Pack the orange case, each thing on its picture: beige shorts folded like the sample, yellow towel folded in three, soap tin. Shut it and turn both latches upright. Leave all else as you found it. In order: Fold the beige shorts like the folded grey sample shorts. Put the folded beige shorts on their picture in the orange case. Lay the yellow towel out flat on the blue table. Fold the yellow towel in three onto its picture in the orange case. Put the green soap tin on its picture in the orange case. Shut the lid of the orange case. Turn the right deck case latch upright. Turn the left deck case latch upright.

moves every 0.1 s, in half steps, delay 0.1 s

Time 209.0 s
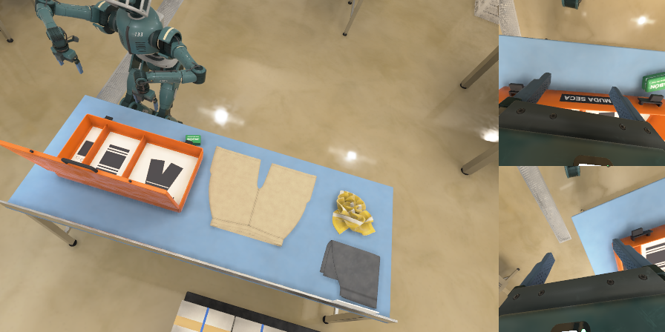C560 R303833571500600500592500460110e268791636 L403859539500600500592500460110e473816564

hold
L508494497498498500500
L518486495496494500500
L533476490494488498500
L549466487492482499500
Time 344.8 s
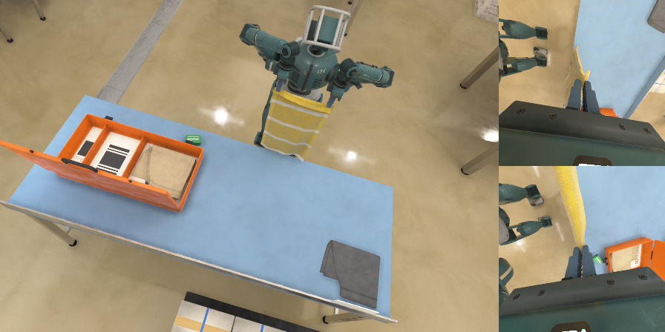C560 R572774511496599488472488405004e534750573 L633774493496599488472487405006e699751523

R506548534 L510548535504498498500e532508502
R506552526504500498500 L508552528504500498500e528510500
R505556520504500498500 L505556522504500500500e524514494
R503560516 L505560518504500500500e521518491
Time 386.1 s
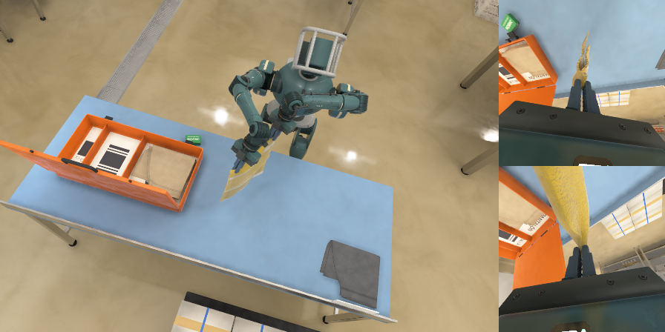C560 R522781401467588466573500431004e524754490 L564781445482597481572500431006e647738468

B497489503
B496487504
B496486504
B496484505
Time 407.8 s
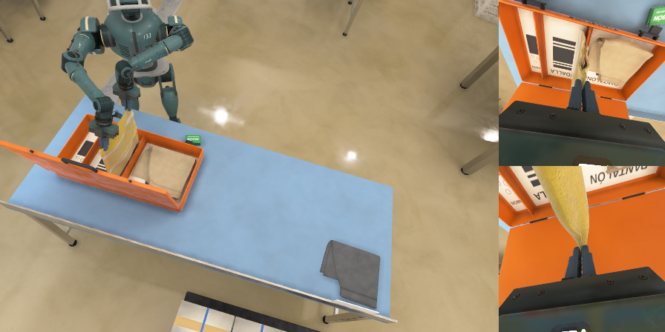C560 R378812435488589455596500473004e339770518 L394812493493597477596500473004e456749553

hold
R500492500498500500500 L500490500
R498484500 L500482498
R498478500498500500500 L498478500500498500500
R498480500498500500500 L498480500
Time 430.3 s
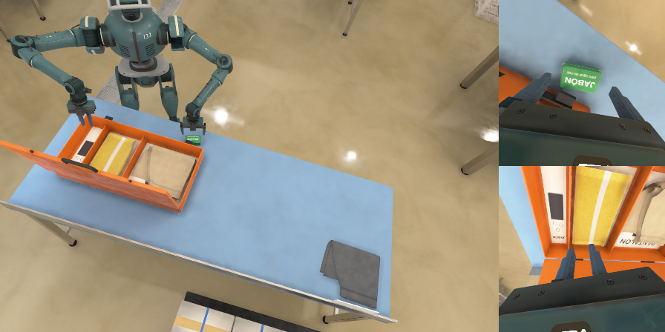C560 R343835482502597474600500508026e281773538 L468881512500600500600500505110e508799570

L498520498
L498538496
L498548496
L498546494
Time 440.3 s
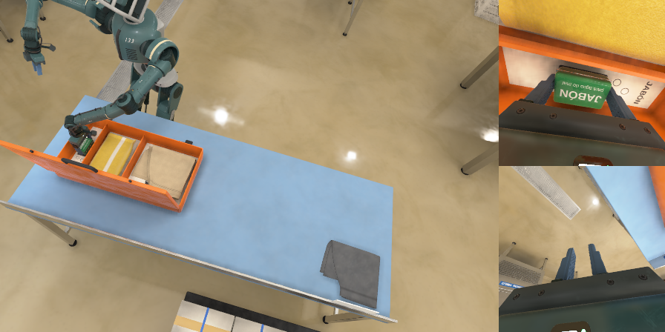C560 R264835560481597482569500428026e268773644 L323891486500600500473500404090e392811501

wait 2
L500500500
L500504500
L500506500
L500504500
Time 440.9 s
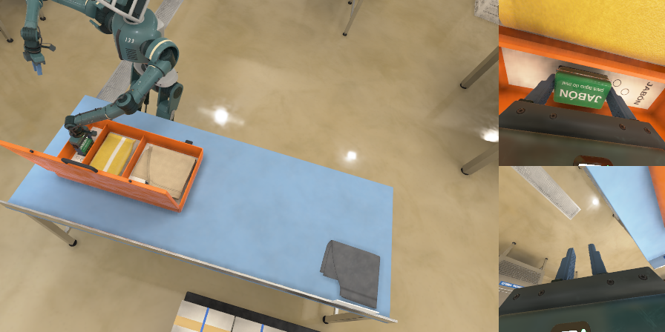C560 R264835560481597482569500428026e268773644 L323892485500600500473500404090e392812501

L500504500
L500506500
L500506500
L500504500
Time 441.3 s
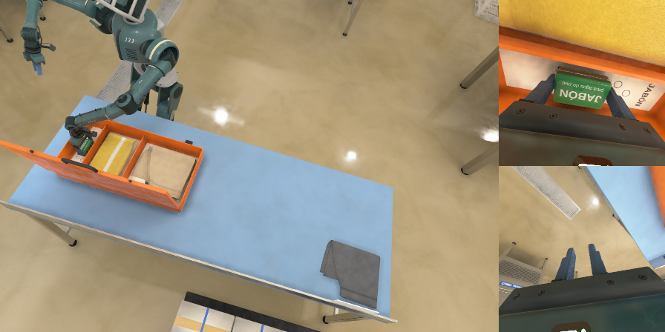C560 R264835560481597482569500428026e268773644 L323893485500600500473500404090e392812501

L500504500
L500504500
L500506502
L500500500
hold
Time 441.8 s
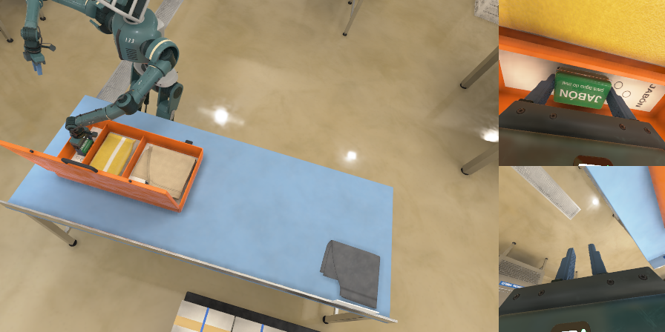C560 R264835560481597482569500428026e268773644 L323894485500600499473499404090e392813501

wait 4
L500500500500500500520
hold
hold
hold
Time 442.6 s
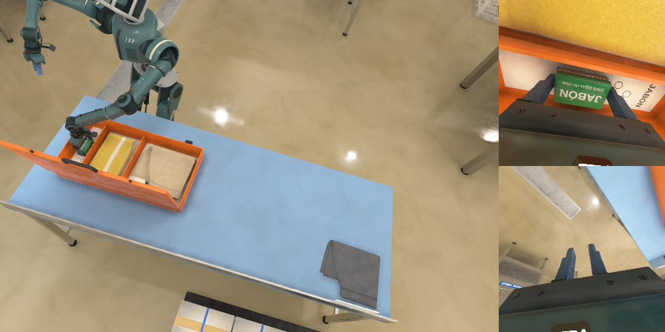C560 R264835560481597482569500428026e268773644 L323894485500600499473499404098e392813501

hold
hold
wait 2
L500486502
L500468502
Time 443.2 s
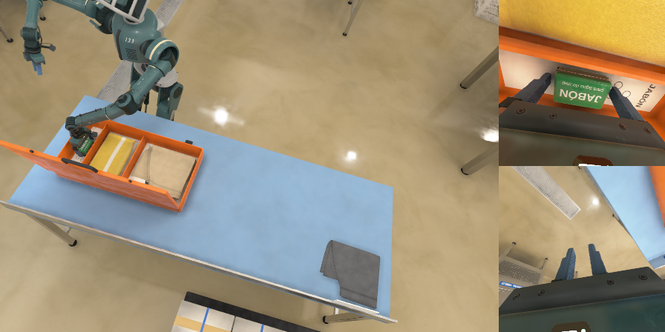C560 R264835560481597482569500428026e268773644 L323894485500600499473500404110e392813501

L500446498
L500432498502500500500
L498416500
L500408500e515448487
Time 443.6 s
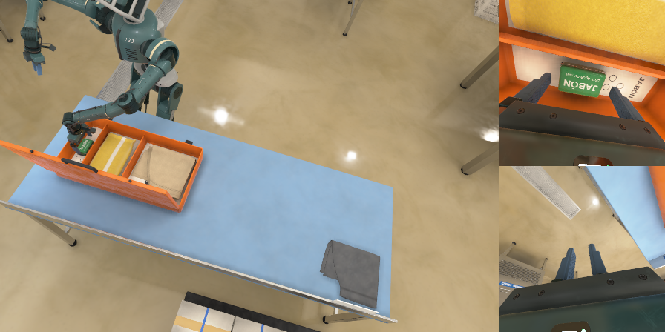C560 R264835560481597482569500428026e268773644 L323883485500600500473500404110e394807499

L506406498e519444487
L513408491498500500494e525446484
L523412482490500503500
L532412474482500505492
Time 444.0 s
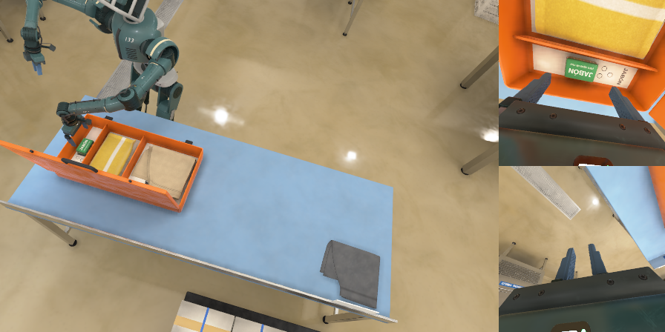C560 R264835560481597482569500428026e268773644 L324863485500600499473499404106e398796495

L538414467480500505500
L544420465480500505494
L544420465480500505500e557452490
L544418465480500505494e556452494
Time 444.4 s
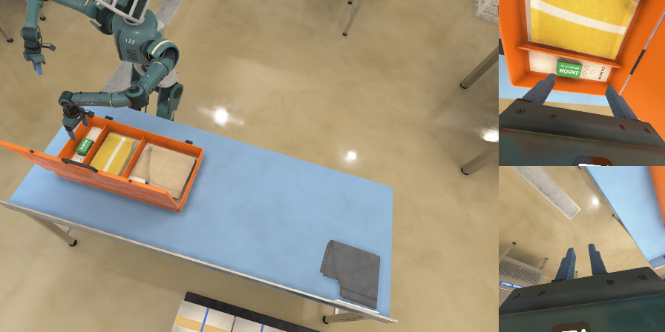C560 R264834560481597482569500428026e268774644 L332845478495599485473484405092e410786491

L546418465478500505500e556454498
L546420465478500505495e554462500
L546418463480498503500
L545420459480498503497
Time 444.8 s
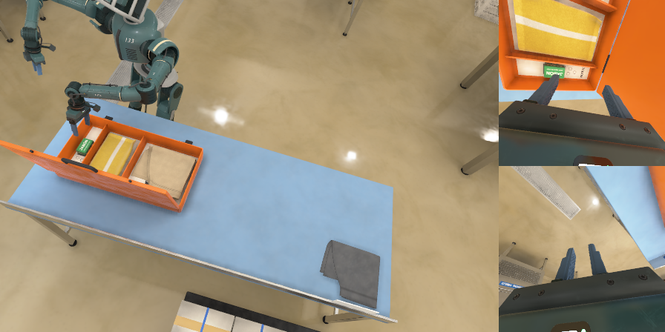C560 R264835560481597482569500428026e268773644 L342827470491595469474468409081e423776491

L545428451478500505500
L544434443476500506500
L546438435474500506500
L545440429474500506497
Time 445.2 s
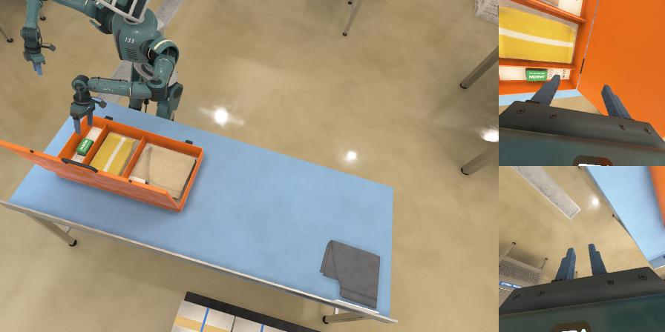C560 R264835560481597482569500428026e268773644 L352811460487588455477453415078e434772491

L545442427474500506500e545494507
L545442427474500506500e543492509
L545444427474500506500e541496509
L545444427476500508496
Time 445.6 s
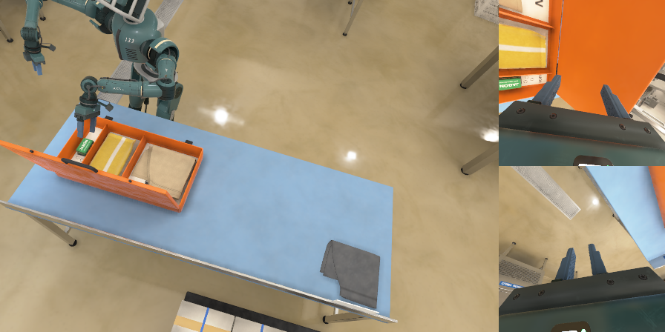C560 R264835560481597482569500428026e268773644 L362798444483577439479436426075e444770493

L545442429476500508500
L545442429474500506500
L542448437476500506500
L534454446480500505500
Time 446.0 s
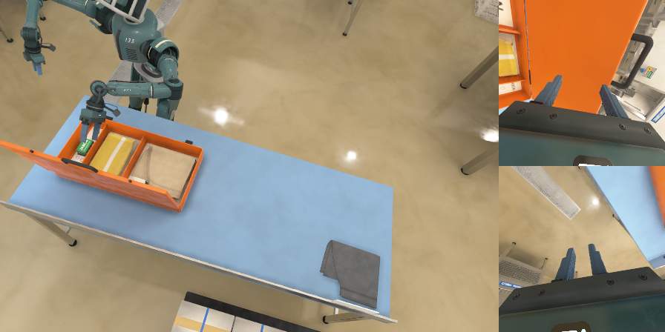C560 R264835560481597482569500428026e268773644 L371785428479564426483423439071e451771494

L525466458484500503500
L518476471488498503500
L511488485
hold
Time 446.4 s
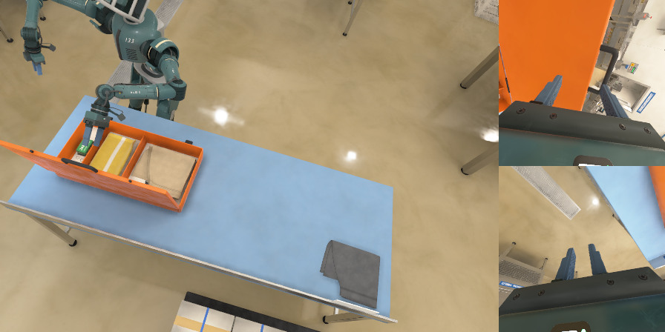C560 R264835560481597482569500428026e268773644 L377778419477554419485416448071e454772495

hold
hold
L497494492500500500494
L495488482500500500483
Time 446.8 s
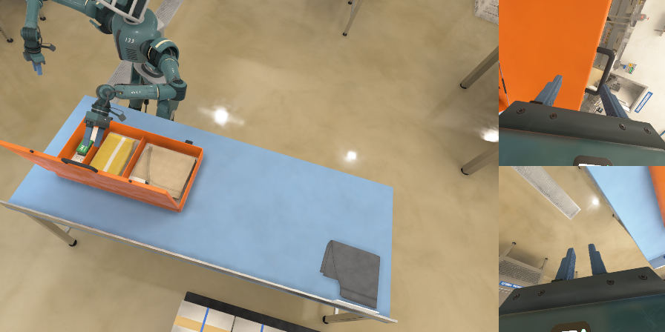C560 R264835560481597482569500428026e268773644 L377777418477553418486415449071e454772495

L492482472e476484498
L492478466500500500483
L491472463
L491474463500500500489
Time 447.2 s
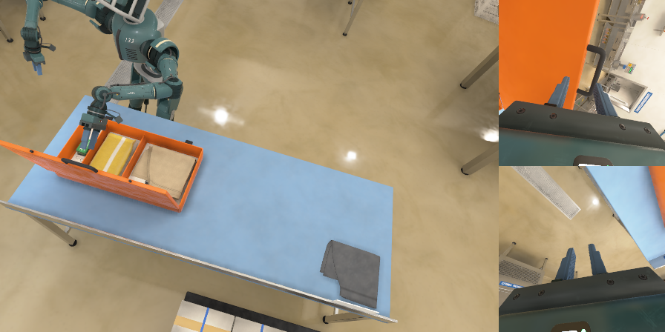C560 R264835560481597482569500428026e268773644 L376772412477553419486415448045e449769494

L489476463
L491482463
L491496463
L492508464
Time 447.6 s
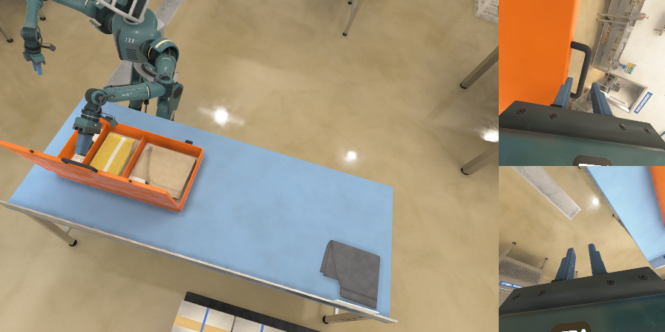C560 R264835560481597482569500428026e268773644 L374768403477554419486416448035e440767494

L492512472498500500500
L495512480
L497506490
L500502496
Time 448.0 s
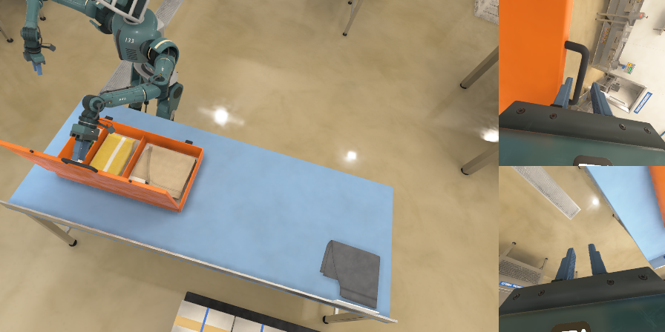C560 R264835560481597482569500428026e268773644 L372770398477553418486415449035e435768493

hold
hold
L500506494
L497512486
L497514482
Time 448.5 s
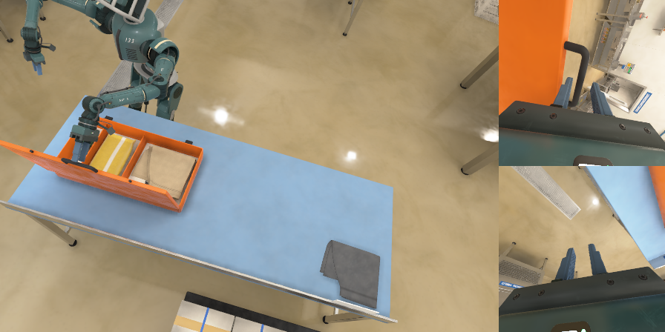C560 R264835560481597482569500428026e268773644 L372771397477553418486415449035e434769492

L497512482500500498500
L497512482
L497512484
L497508490
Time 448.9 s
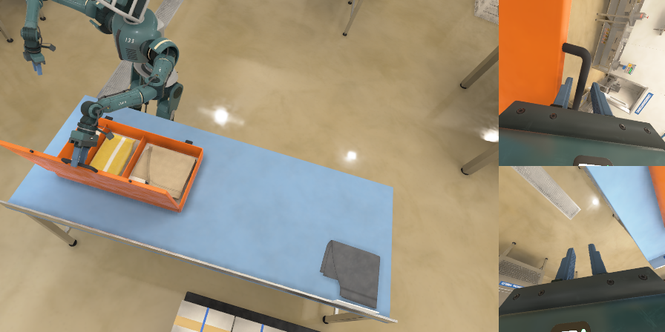C560 R264835560481597482569500428026e268773644 L371774393478553418485415449035e430770492

hold
hold
L500500500500500500497
L500500500500500500496
hold
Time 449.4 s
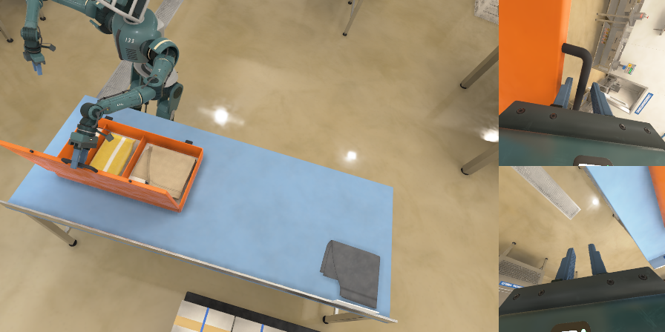C560 R264835560481597482569500428026e268773644 L371775392477553418486415449031e429770492

L500500500500500500497
hold
L500500500500500500497
hold
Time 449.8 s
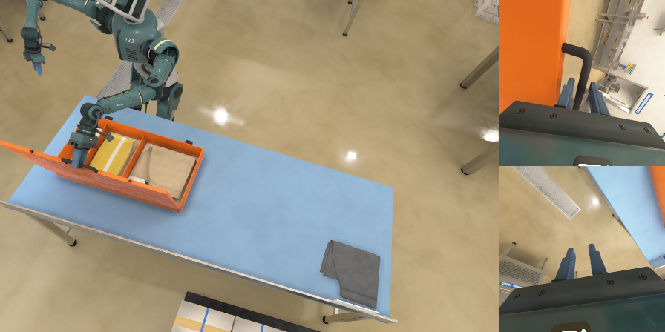C560 R264835560481597482569500428026e268773644 L371775392477553418486415449025e429770492

L500500500500500500497
hold
L500500500500500500497
hold
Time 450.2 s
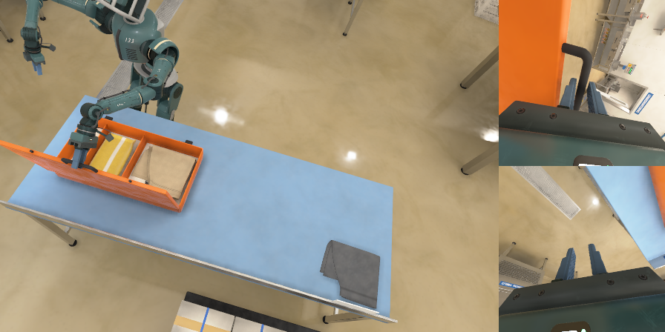C560 R264835560481597482569500428026e268773644 L371775392477553418486415449019e429770492

L500500500500500500497
hold
L500498500500500500497
hold
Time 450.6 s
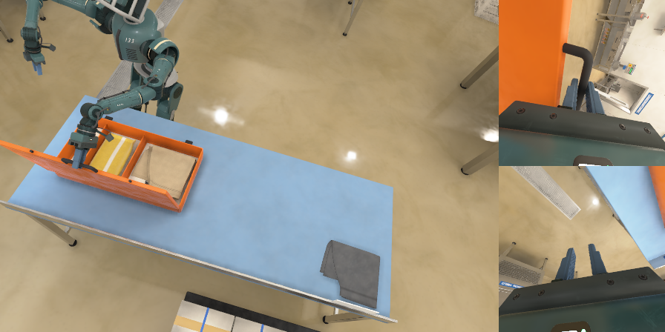C560 R264835560481597482569500428026e268773644 L371775392478554419485416449014e429771492

L500496498498500500497
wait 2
L500496498500500500496
L500496498500500500508
hold
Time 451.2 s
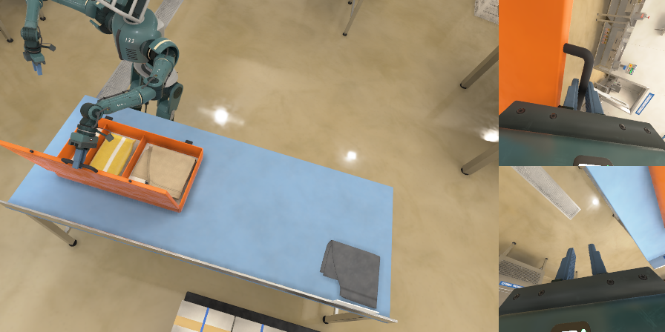C560 R264835560481597482569500428026e268773644 L371775392478554419485416448014e429771492

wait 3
L500494506498500502500
L503492514
L506490526
L508490536e545490507
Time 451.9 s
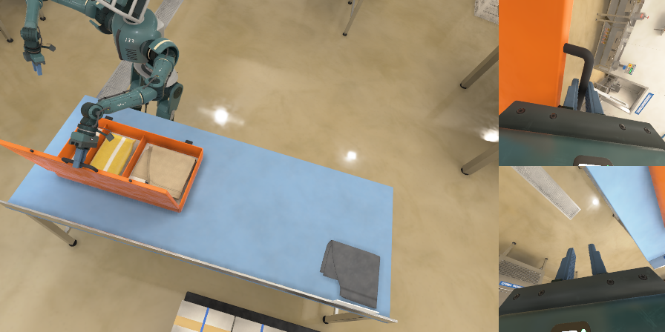C560 R264835560481597482569500428026e268773644 L371775393477553418486415449014e431770492

L509490543
L511488549
L512490551502502502500
L511492549
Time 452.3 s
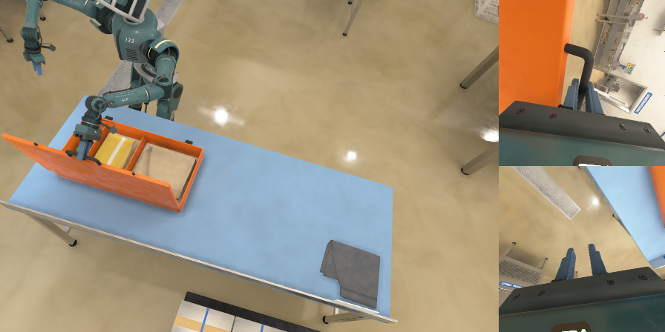C560 R264835560481597482569500428026e268773644 L374773402478553418486415449014e441769493

L511496549
L511496549502500500500
L509498549
L509500549
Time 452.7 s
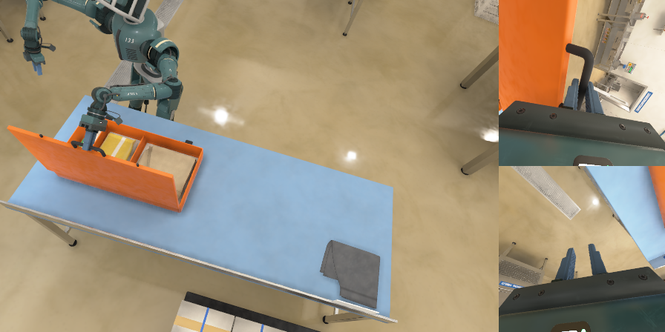C560 R264835560481597482569500428026e268773644 L377773412477554419485416448014e449770494

L509502549502500500500
L509504549
L509506547
L509508547504502502500e529504510
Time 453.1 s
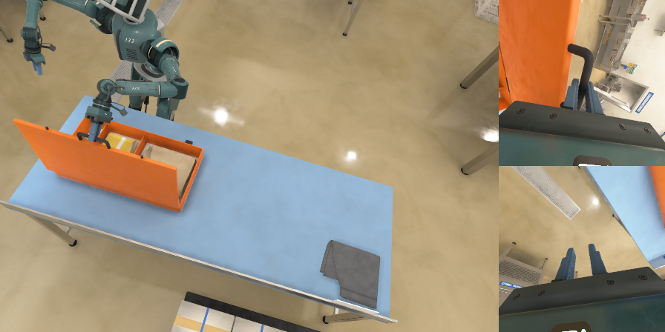C560 R264835560481597482569500428026e268773644 L380773423478554419485416448014e456771496

L509510547e527502510
L509512547e525504510
L509514547502500500500
L509516547504500500500
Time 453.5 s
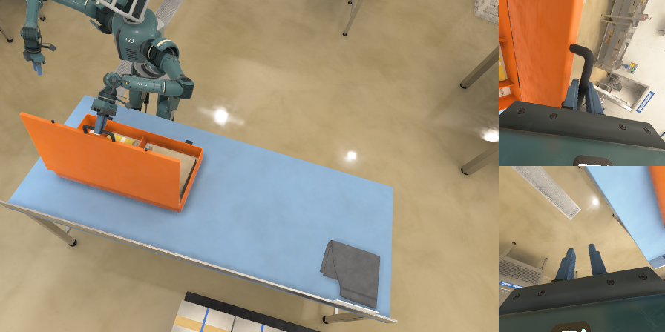C560 R264835560481597482569500428026e268773644 L383775433477555420485416447014e462772498

L507518546
L507518546504500500500
L507520546
L507522544
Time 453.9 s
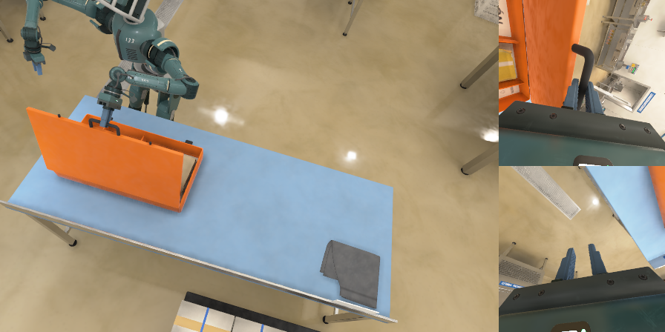C560 R264834560481597482569500428026e268773644 L385777443478556420485417446014e467774500

L507524544504502500500
L507524542
L504526536504500500500
L504522532504500500500
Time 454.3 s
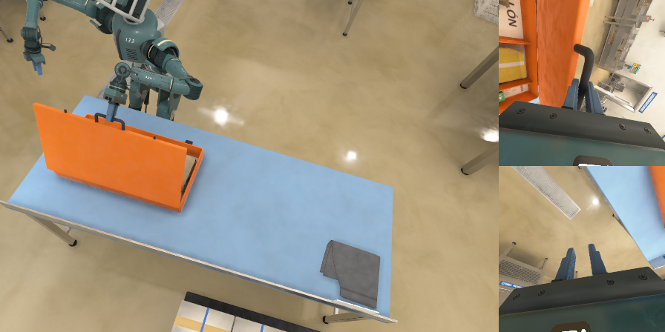C560 R264834560481597482569500428026e268773644 L388781453478556421485417446014e471776502

L502518524
L501514514
L498510506
hold
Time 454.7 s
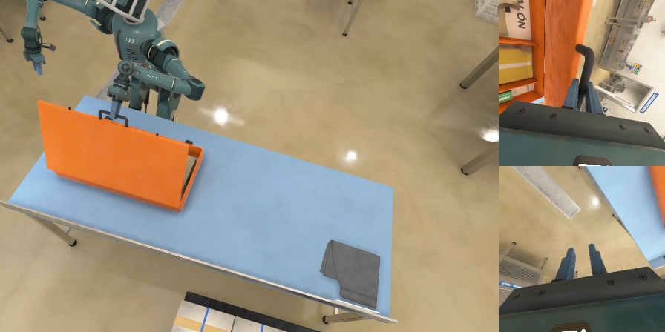C560 R264834560481597482569500428026e268773644 L390784459478557421485418445014e473778502

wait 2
L494504496
L488504497 B499501502
L482504495502502500500 B498502503
L476504494 B497502505
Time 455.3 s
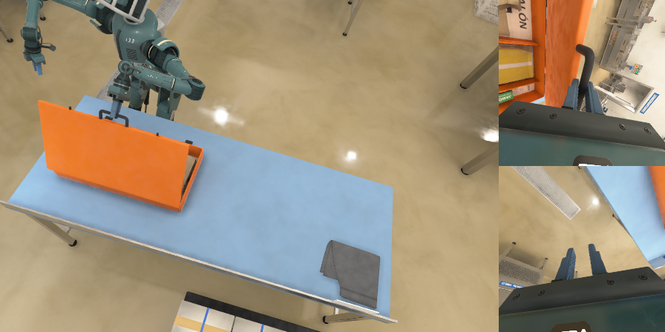C560 R265834560481597482569500428026e268773644 L390784459478558421485418445014e473778502

L470504494502504500500e483484493 B496503507
L462504495 B495504509
L457504493500504500500 B494505510
L453504493500506502500 B493505511
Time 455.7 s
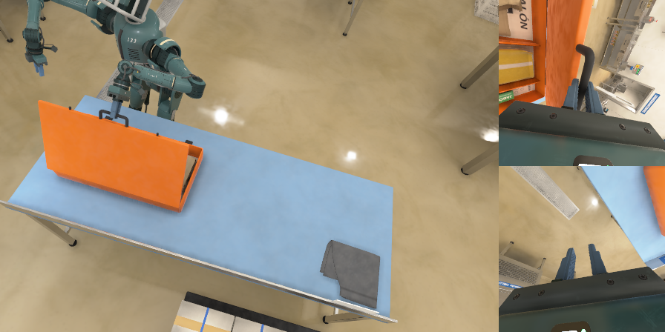C560 R268834558482597481570500429026e269773642 L390784459478558422484419444014e474775503

L447504494500506502500 B492506513
L441504494502506500500 B491507514
L437504492502506500500 B490507515
L433504493500508500500 B490508517
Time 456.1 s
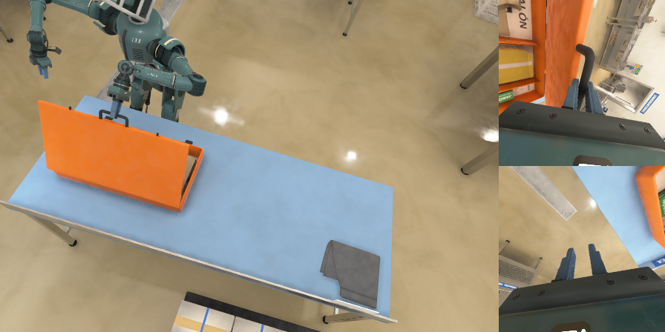C560 R274834554482597481573500432026e273773638 L390784459478558421484418444014e475772504

L429504493500508500500 B489508518
L427504491500508500500e447480486 B489509519
L423504491500508500500e443480486 B488509520
L421504491500508500500e441486484 B488510520
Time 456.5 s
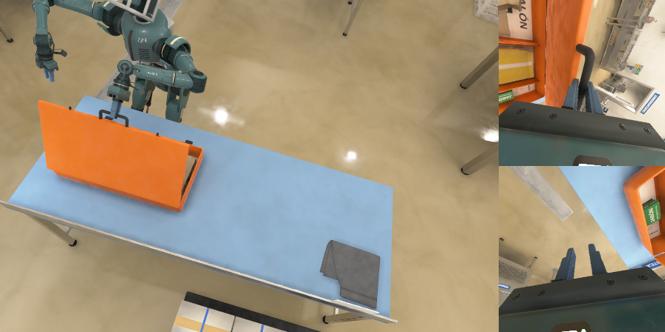C560 R283834549483597480577500436026e277773633 L390784459478558421484418444014e476768506

L421504491500510502500e441490484 B487510521
L419504492502510502500e439490486 B487510521
L419504492502508500500e435492486 B487510522
L419504492500508500500e433494489 B486510522
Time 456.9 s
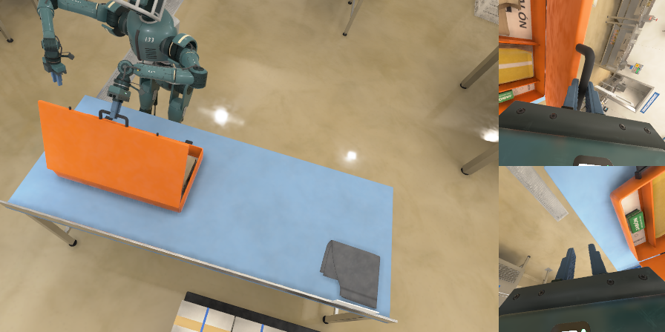C560 R294834544485597479581500441026e283773627 L390784459478558422484418444014e476765509

L419504492500508500500e435496490 B486510522
L421504493500508500500e435498492 B487510522
L421504491500508500500e437498494 B487510522
L423504491500508500500e437500494 B487510521
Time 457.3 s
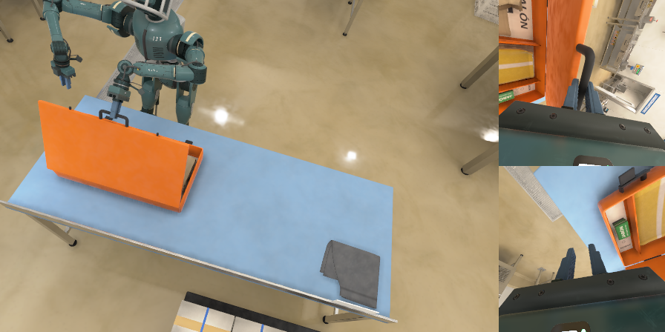C560 R306834539486597478584500446026e289773621 L390785459478558422484419444014e475763514

L427504491500508500500e440502496 B487510521
L429504491500508500500e440502498 B488509520
L433504491500506500500e442504500 B488509520
L437504490500506500500e444506500 B489509519
